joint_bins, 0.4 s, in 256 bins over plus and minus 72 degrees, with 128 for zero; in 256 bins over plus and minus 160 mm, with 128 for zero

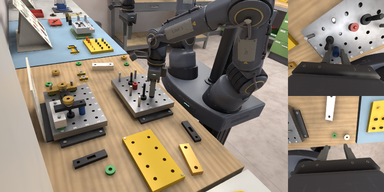R joints -6 -10 -27 115 -25 69 -12, 285 -382 172, 0 0 -100, 0 -100 0, 50. L joints -9 37 36 114 -43 58 39, 340 9 76, 0 0 -100, -56 -83 0, 29. Torso joints 529. Base. Camera 733 600 540, -42 -70 -57, -88 46 8

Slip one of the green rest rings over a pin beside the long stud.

128 128 128 128 128 128 128 116 128 124 130 126 132 132 125 82 128 128 128 128
